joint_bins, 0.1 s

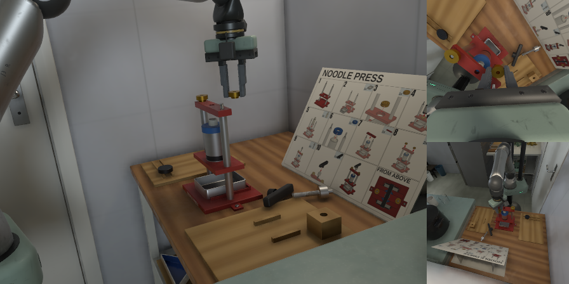R joints 27 31 13 68 -6 82 -47, 595 -191 256, 0 0 -100, 53 -85 0, 27. Torso joints 377. Base. Camera 10 -795 395, 61 73 -29, 74 -66 -10

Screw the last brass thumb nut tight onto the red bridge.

135 124 135 133 126 128 91 40 128 128 128 128
